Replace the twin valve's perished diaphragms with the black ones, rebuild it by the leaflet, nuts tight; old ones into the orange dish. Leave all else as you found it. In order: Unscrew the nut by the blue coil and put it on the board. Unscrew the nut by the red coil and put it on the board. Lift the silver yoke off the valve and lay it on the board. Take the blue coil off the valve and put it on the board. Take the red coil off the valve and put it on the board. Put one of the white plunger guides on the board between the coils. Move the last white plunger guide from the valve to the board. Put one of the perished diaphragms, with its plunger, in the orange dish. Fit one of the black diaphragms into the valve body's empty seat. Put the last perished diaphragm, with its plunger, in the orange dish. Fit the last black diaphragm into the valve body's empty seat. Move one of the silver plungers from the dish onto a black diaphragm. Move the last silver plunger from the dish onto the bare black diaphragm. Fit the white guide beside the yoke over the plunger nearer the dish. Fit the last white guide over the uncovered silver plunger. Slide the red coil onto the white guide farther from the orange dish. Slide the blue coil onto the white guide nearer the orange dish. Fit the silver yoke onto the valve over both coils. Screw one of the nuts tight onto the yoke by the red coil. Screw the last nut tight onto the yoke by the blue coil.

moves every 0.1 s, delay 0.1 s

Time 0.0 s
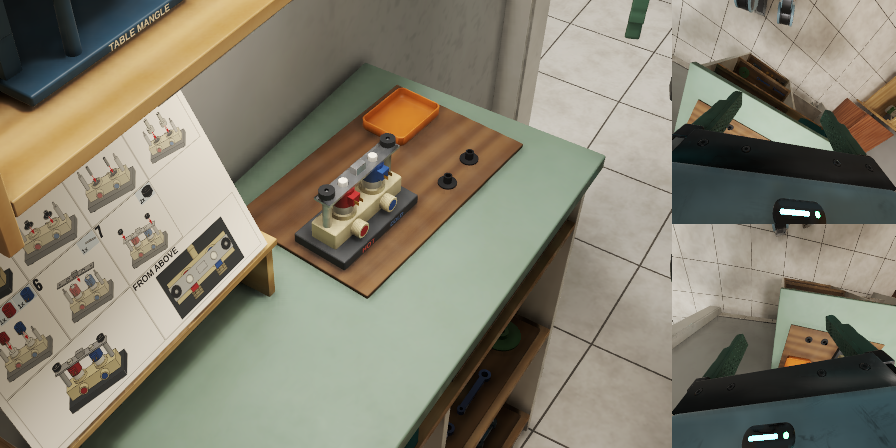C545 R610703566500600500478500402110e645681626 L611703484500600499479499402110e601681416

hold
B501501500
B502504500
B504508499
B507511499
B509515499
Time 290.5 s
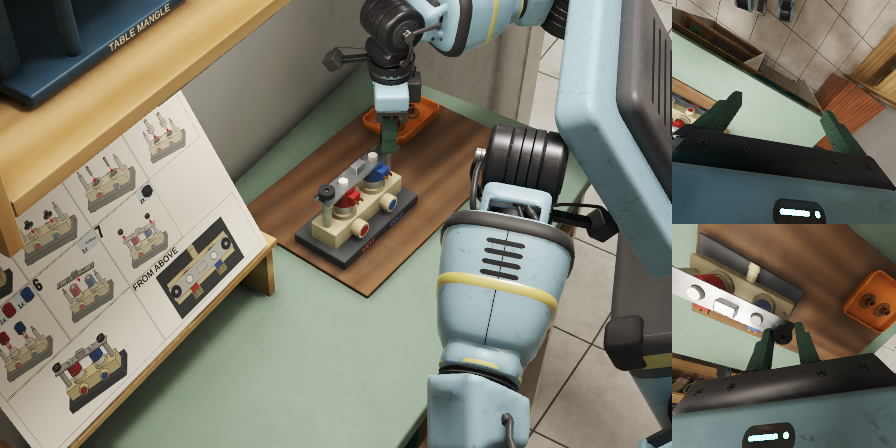C545 R519743540500600500498500600029e589700570 L544703418500600499474499403110e530681350

R500500500500456500500e499502500
R500500500500446500500
R500500500500444500500
R500500500500444500500e499503500
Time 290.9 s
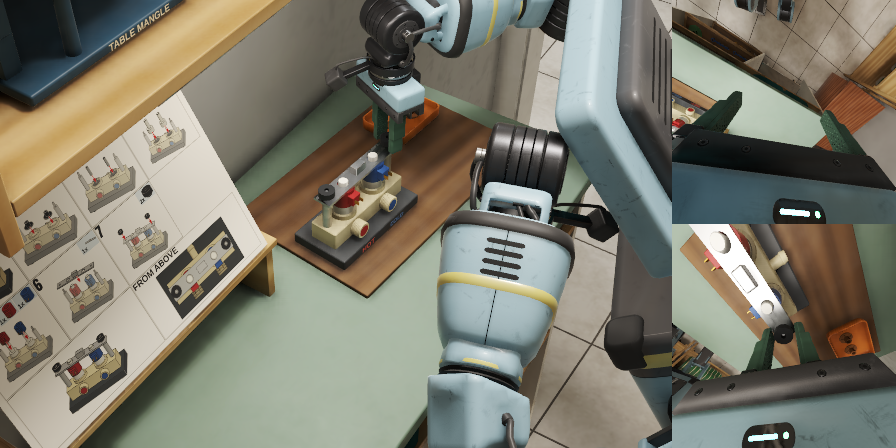C545 R520743540501600500438500579029e589700570 L544703418500600499474499403110e530681350

R500500500499445500500
R500500500499445500500e500500500
R500500500500444500500
R500499500500444501500
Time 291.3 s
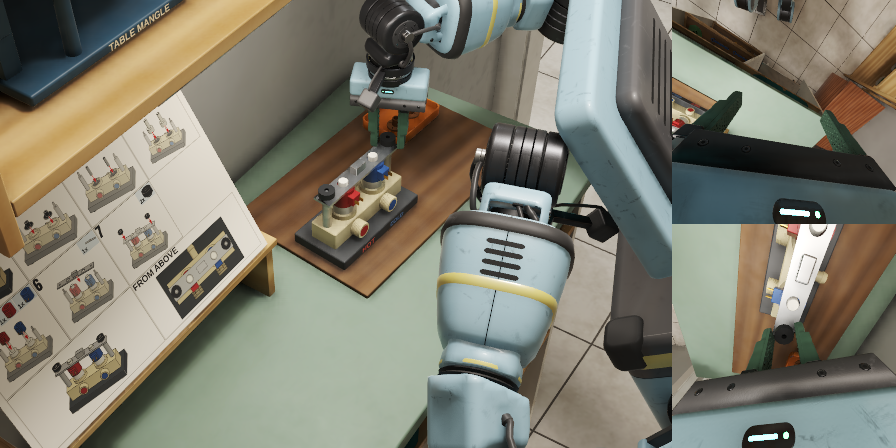C545 R519744540501600500400501507029e588702570 L544703418500600499474499403110e530681350

R500500500500444500500
R500500500500444500500
R500500500500444500500e500500500
R500500500500444500500
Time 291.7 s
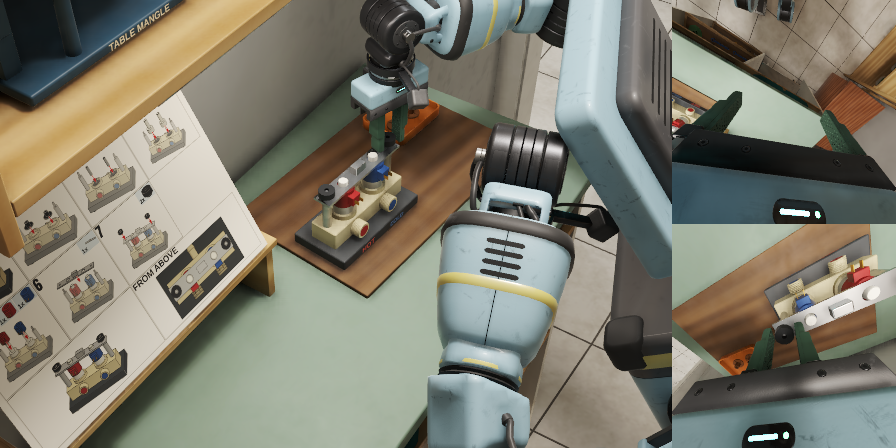C545 R520743540500600500428500430029e588704570 L544703418500600499474499403110e530681350

R500499500500449500500
R500500500500468500500
R500500500500488500500
hold
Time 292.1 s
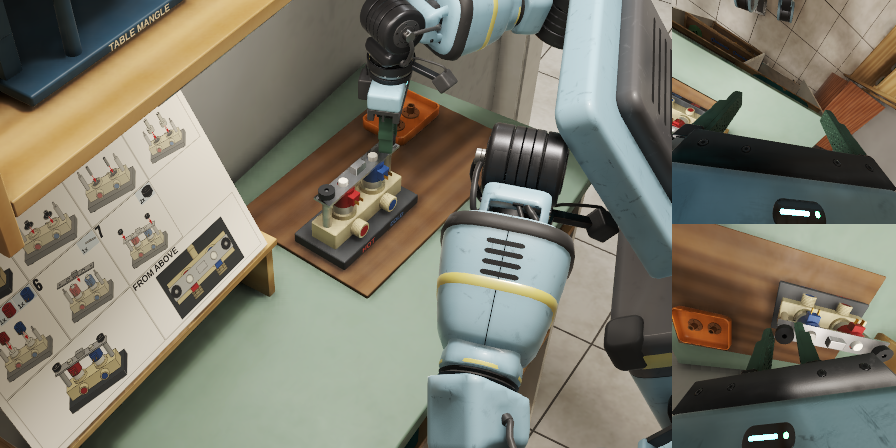C545 R520743540500600500480500402029e588704570 L544703418500600499474499403110e530681350

R500500500500500500489
hold
hold
hold
R500500500500504500500
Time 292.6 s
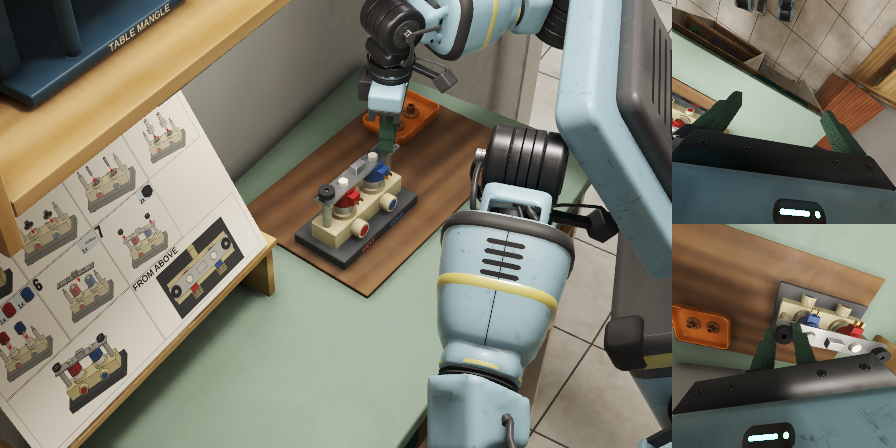C545 R520743539500600500481500402023e588704570 L544703417500600499474499403110e530681350

R500500500500524500500
R500500501500544500500
R500500501500553500500e502494500
R500501501500555500500
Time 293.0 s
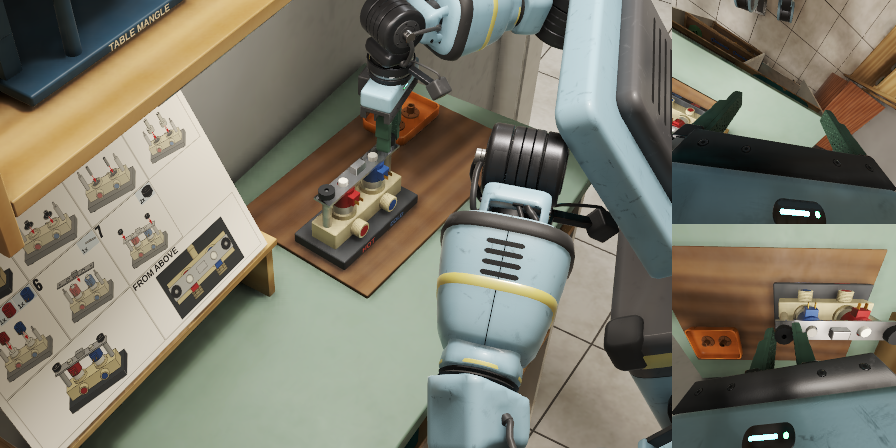C545 R520743539500600500449500414023e588704570 L544703418500600499474499403110e530681350

R500501501500557500500
R500501501500556499500
R500501501500556499500
R500501501500556500500e500495499
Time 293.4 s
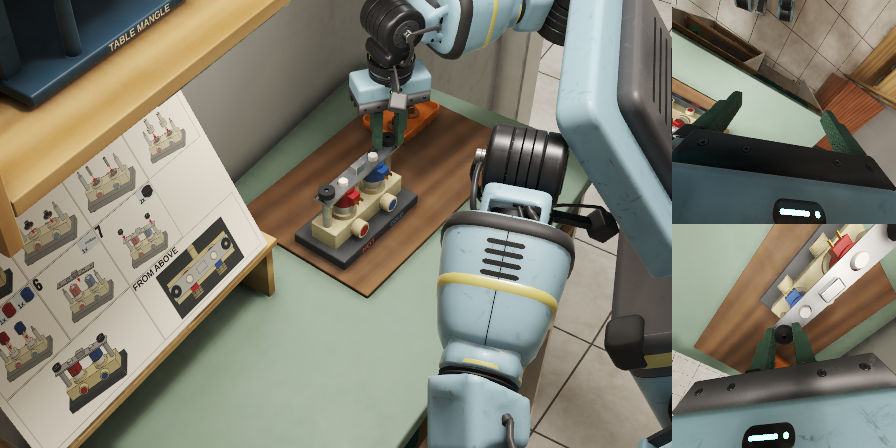C545 R519743539500600500402500480023e588703570 L544703417500600499474499403110e530681350

R500501501501556500500
R500501501501556499500
R500501501500556499500
R500501501500555500500e502495500
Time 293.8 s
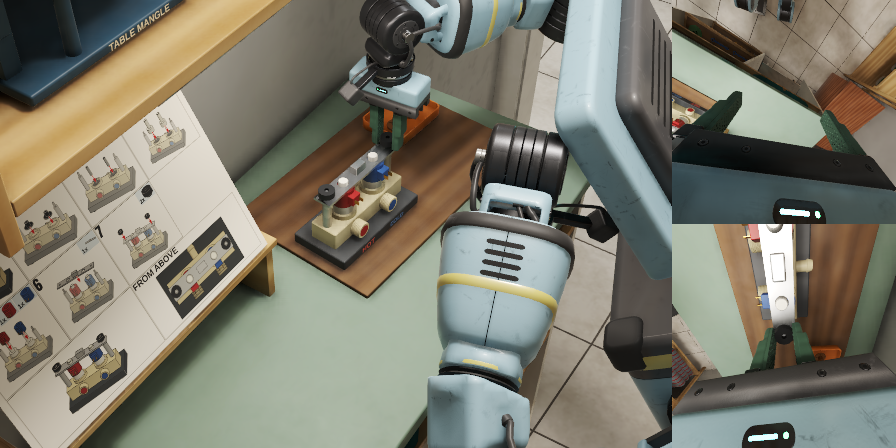C545 R519743539500600500420500560023e588701570 L544703417500600499474499403110e530681350

R500501501500556500500
R501501501500552500500
R501501501500532500500
R501501501500512499510
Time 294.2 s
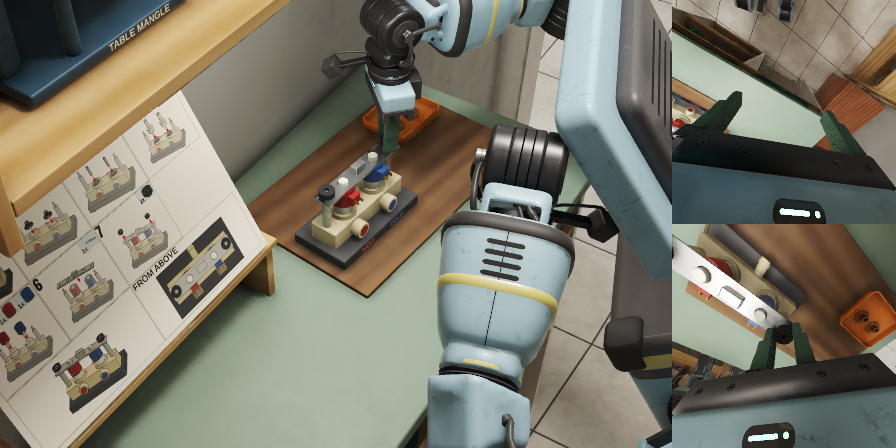C545 R519743539500600500488500599023e589700570 L544703417500600499474499403110e530681350

R501501501500502499506
R500500500500500500500
hold
R500500499500496500500
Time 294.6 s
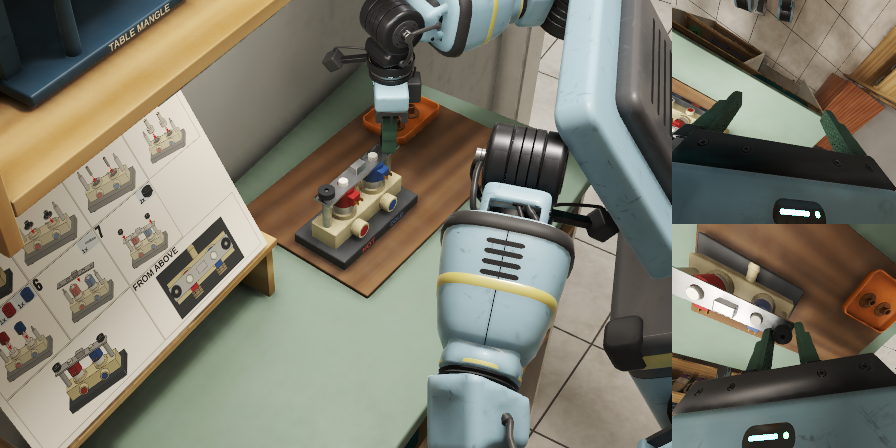C545 R520744540501600500499500600029e589700570 L544703418500600499474499403110e530681350

R500500500500477500500
R500500500500456500500e500500500
R500500500500446500500
R500500499500444500500
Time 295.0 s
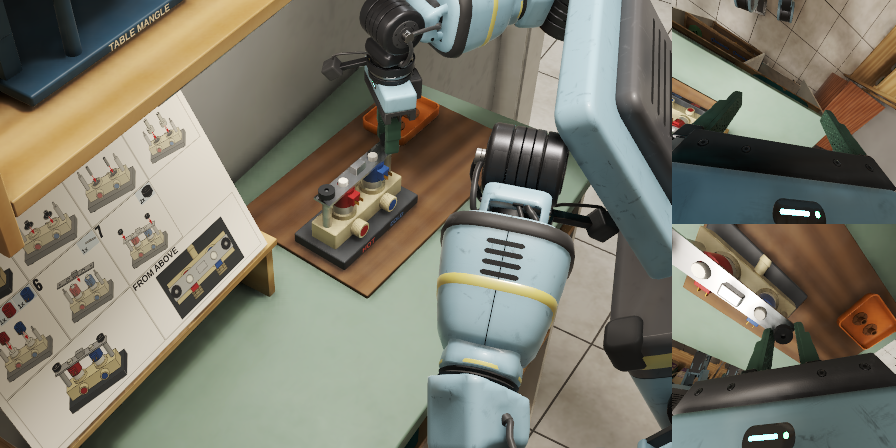C545 R520744540501600500466500594029e589700570 L544703418500600499474499403110e530681350

R500500500500444500500
R499500500499444500500e499503500
R500500500499444500500
R500500500500444500500
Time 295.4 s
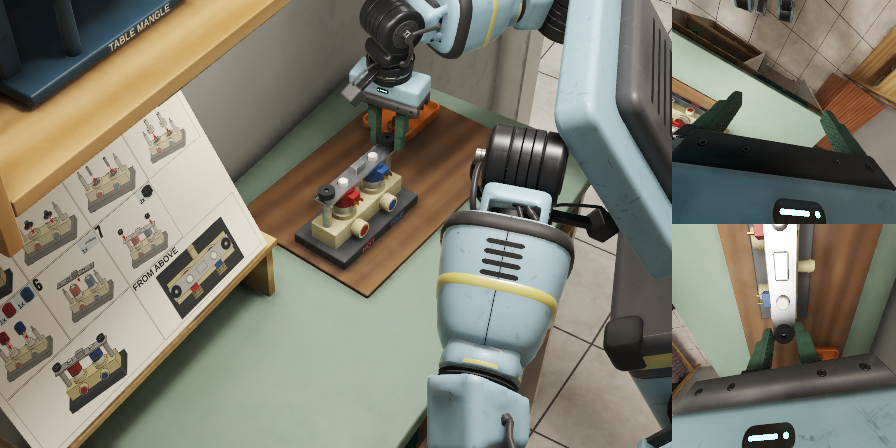C545 R519744540501600500404501527029e588702570 L544703418500600499474499403110e530681350

R500500500500445500500e500500500
R500500500500445500500
R500500500500444500500
R500500500499444500500
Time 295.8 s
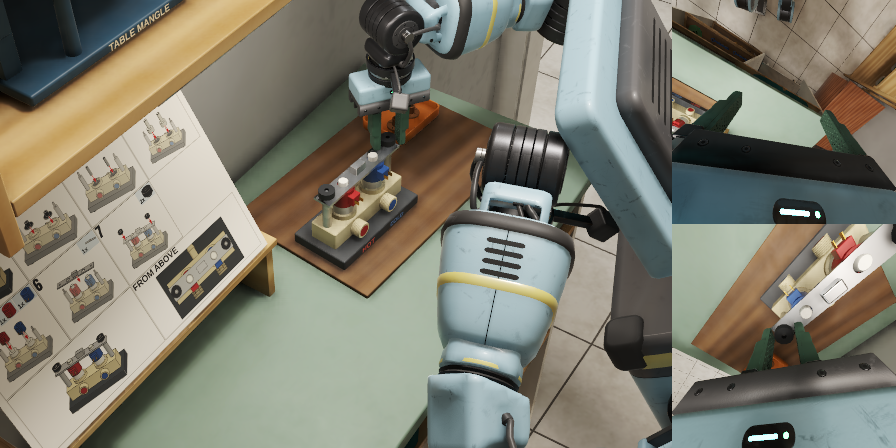C545 R519743540501600500410501457029e588702570 L544703418500600499474499403110e530681350

R500500500499444500500
R500500500500448500500e500501500
R500500500500467500500
R500500500500488500500
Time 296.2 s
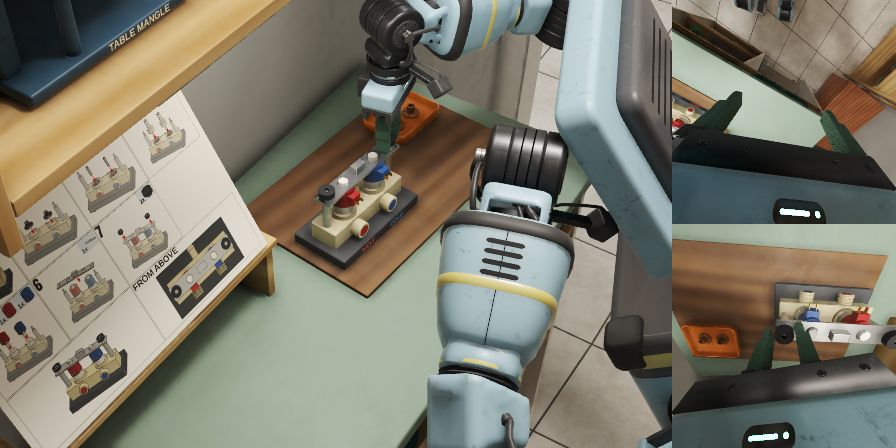C545 R519744540501600500470500405029e588704570 L544703418500600499474499403110e530681350

R500500500
R500500500500501500490
hold
hold
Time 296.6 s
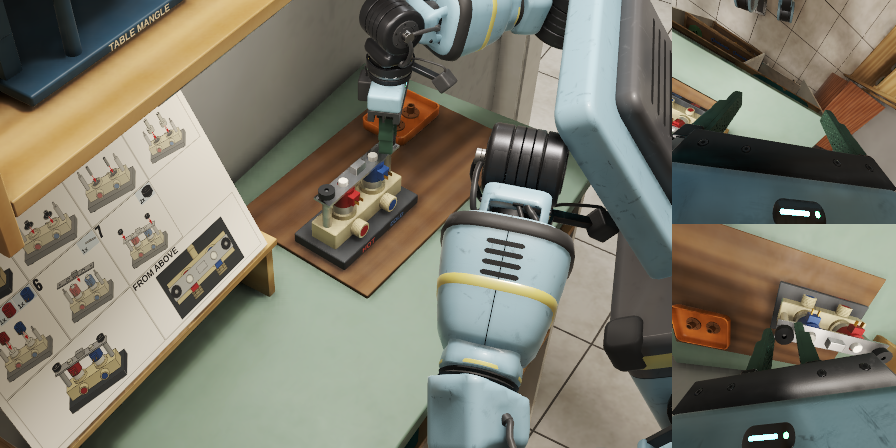C545 R519744539501600500480500402025e588704570 L544703418500600499474499403110e530681350

hold
R500500500500504500494
R500500500500523500500
R500500501500544500500
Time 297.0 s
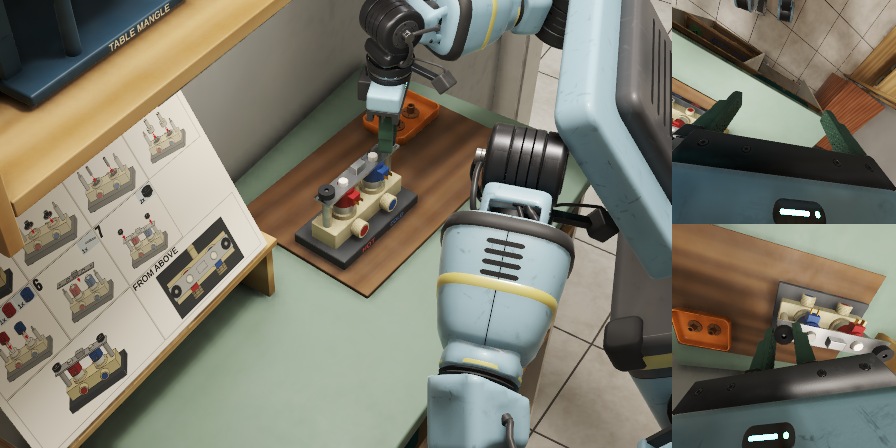C545 R519744539501600500473500404024e588704570 L544703418500600499474499403110e530681350

R500500501501553500500
R500500501501555500500e502494500
R500500501500556500500
R500500501500556500500
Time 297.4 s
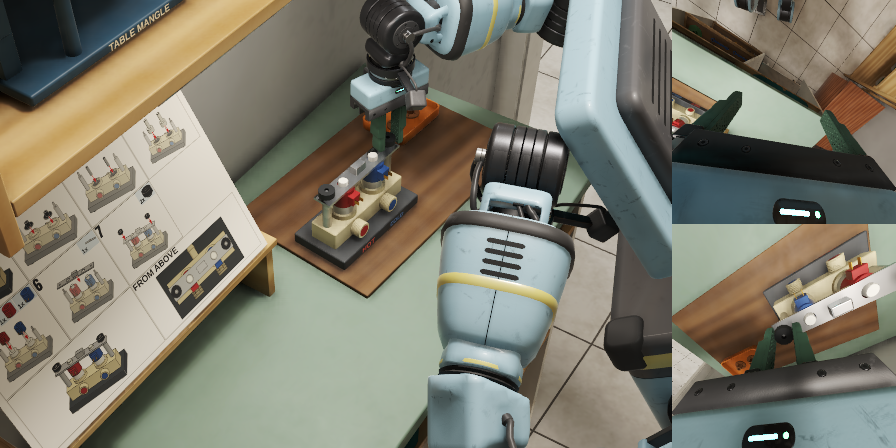C545 R519744539500600500413500451024e588703570 L544703417500600499474499403110e530681350

R500500501500556499500
R500500501500556499500e500496499
R500500501501556499500
R500500501501555499500
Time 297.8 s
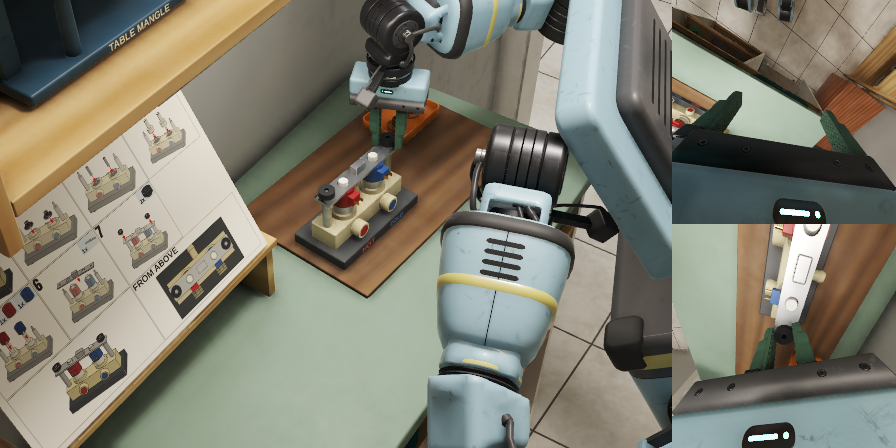C545 R519744539500600499405500532024e588702570 L544703417500600499474499403110e530681350

R500500501501555500500
R500500501500556500500e500494499
R500500501500556500500
R500500501500552500500
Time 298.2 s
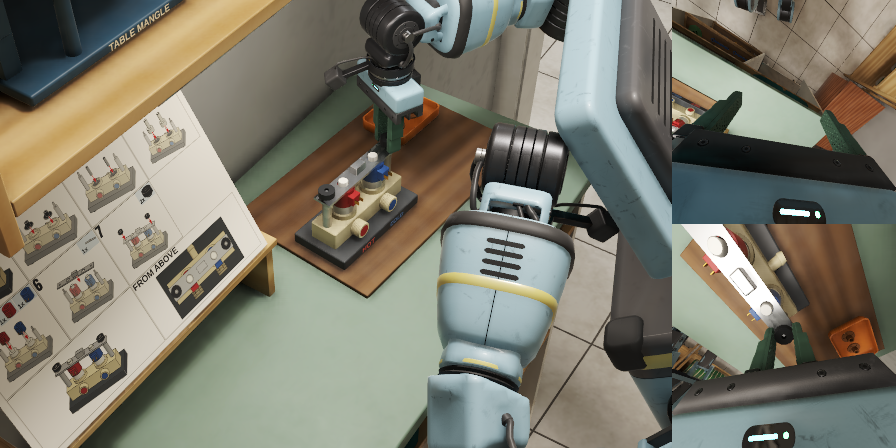C545 R519744539500600500460500592024e589700570 L544703417500600499474499403110e530681350

R500500501500533499500
hold
R500500501500502500500
hold
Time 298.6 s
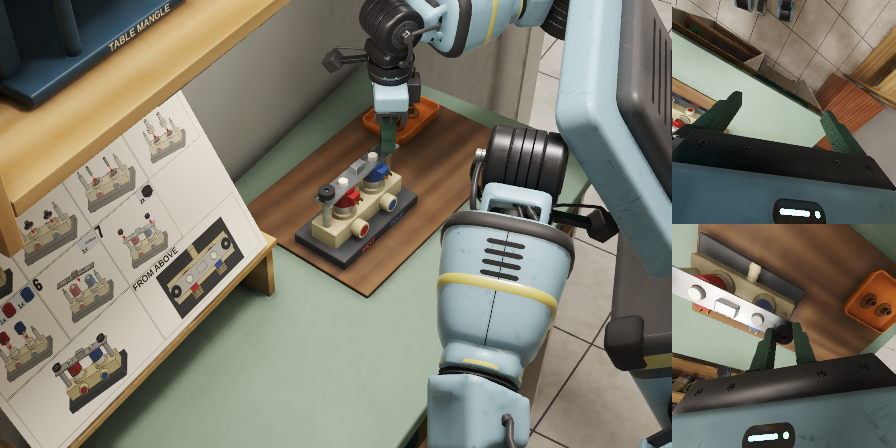C545 R519744539501600500498500600024e589700569 L544703417500600499474499403110e530681350

hold
R500500501500499500510
R500500501500499500506
R500500500500496500500
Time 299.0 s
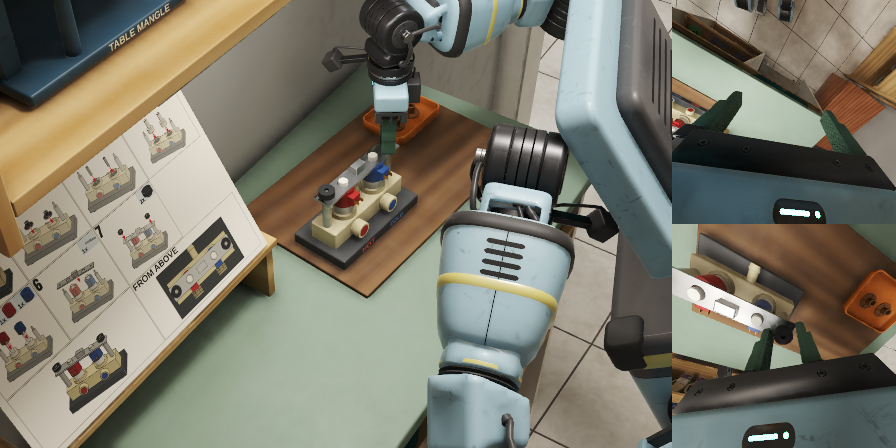C545 R519744540501600500499500600033e589700570 L544703418500600499474499403110e530681350

R500500499500477500500
R500500499500455500500e500501500
R500500500500446500500
R500500500500444501500
